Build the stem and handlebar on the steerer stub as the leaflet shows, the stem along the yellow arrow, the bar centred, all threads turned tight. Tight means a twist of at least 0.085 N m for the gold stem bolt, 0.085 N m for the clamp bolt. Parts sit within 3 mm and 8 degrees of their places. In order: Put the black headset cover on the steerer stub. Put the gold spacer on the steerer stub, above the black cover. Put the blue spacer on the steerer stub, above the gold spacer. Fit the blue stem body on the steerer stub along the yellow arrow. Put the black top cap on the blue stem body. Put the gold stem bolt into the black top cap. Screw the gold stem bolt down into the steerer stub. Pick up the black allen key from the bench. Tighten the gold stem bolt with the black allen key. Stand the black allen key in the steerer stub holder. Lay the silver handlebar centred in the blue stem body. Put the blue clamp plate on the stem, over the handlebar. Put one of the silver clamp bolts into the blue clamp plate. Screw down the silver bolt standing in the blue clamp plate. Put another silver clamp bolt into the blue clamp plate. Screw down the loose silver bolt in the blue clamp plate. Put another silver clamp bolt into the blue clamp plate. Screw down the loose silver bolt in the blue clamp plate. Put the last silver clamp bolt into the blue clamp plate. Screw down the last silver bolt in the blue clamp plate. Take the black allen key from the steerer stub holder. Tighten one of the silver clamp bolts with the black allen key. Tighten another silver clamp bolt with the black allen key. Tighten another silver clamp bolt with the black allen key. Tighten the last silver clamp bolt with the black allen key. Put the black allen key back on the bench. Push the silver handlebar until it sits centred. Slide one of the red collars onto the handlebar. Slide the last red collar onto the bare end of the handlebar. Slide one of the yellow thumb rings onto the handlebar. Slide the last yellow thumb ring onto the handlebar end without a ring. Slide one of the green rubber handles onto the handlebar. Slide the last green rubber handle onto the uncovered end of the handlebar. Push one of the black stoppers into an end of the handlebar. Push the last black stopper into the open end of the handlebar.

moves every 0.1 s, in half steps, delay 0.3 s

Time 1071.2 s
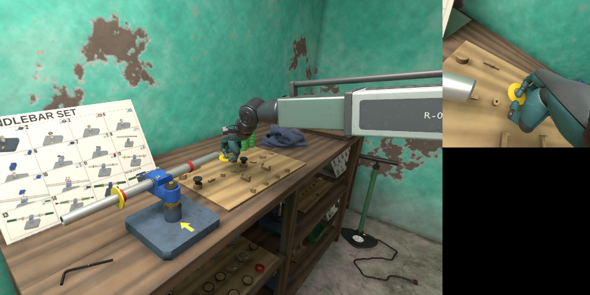C521 R506593462501600499459501591000t518536604i519559604m506532573r492528567l483531559e537538423

R446502498500518500500t500504497i500496498r500501498
R448502488501516501500
R451504477501514501500
R456506467500512500500
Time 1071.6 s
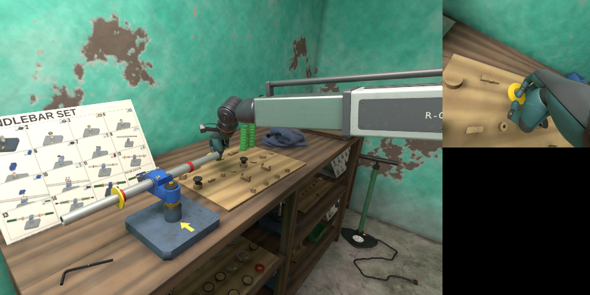C521 R494594465501600499474502597000t518536604i519559604m506532573r492528567l483531559e522538424

R459506465500510500500
R459506462500508500500
R462506462500508500500
R462506462500508500500
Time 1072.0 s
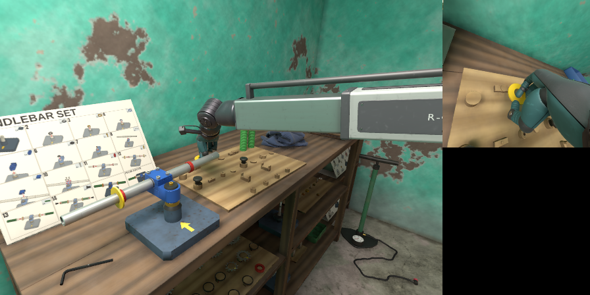C521 R483595459501600499484501599000t518536604i519559604m507532573r492529566l483531558e510540418

R460506463500508500500
R463508466499508501500
R475514477
R490520490499502499500
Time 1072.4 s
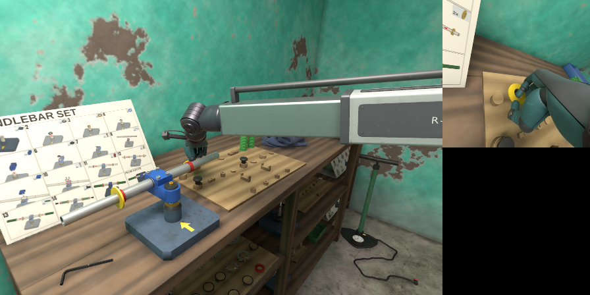C521 R474596450501600500491500600000t518536604i519559604m507532573r492529566l483531558e500541410

R497514497
hold
hold
hold
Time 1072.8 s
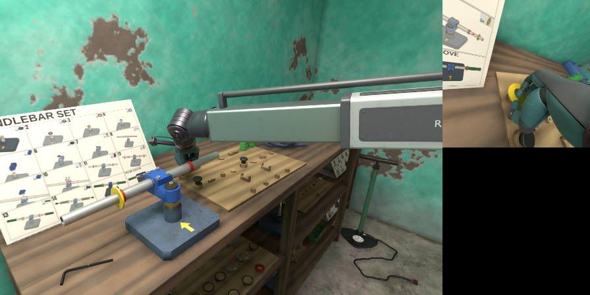C521 R469600446501600499494501600000t518536604i519559604m506532573r492529566l483531558e496544407

hold
R503500503500500506500
R503502503498500510500
R503504503500500511500
R501506501500500511500
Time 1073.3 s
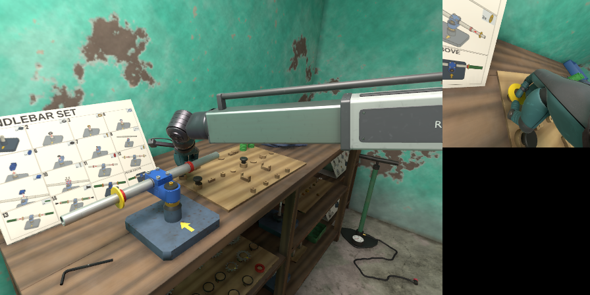C521 R469600446500600499494501600000t518536604i519559604m507532573r492529566l483531558e497544407

R501506501500500508500
R503508503500500506500
R503508503
R501506501499500501500
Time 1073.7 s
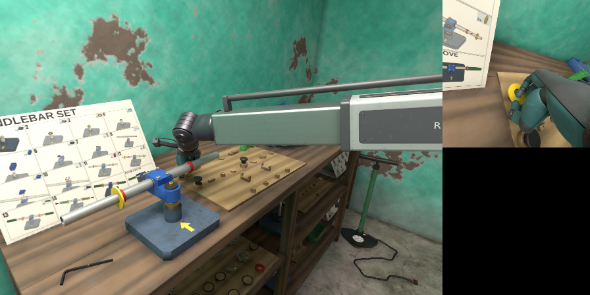C521 R469601446492600499494501600000t518536604i519559604m507532573r492529566l483531558e500545407

hold
R501502501
hold
hold
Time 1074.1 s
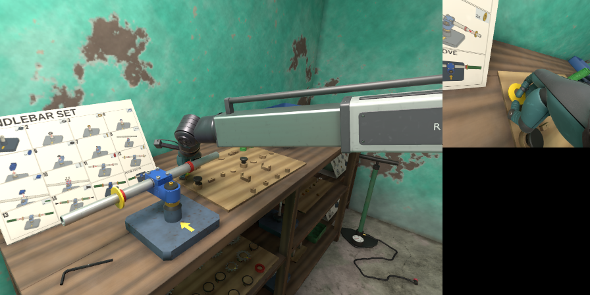C521 R469602446491600498494501600000t518536604i519559604m507532573r492529566l483531558e501546408

Rt500502499i500497499
Rt499500500i500500501r500500499
Rt500499500i500501500r500500499
Rr499500500
